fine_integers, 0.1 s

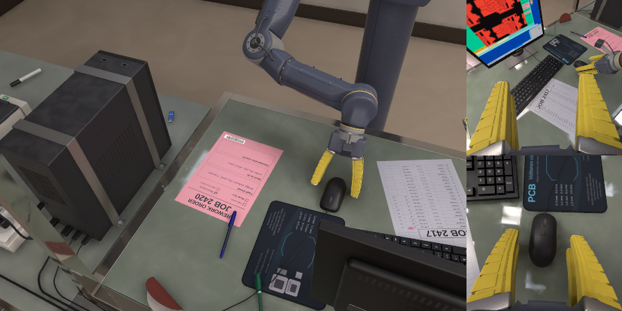R 591 109 25, 59 9 -81, 16 -99 0, 87. L 502 395 272, 75 -34 -56, -42 -91 -1, 110. Camera 1237 316 939, -50 -43 -76, -57 82 -8
59124,10924,2507,-29325,-2384,-9626,8667,50220,39477,27212,25596,-5669,13535,11011

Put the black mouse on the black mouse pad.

59424,11041,1481,-29270,-2422,-9634,7180,50218,39481,27217,25589,-5671,13539,11015
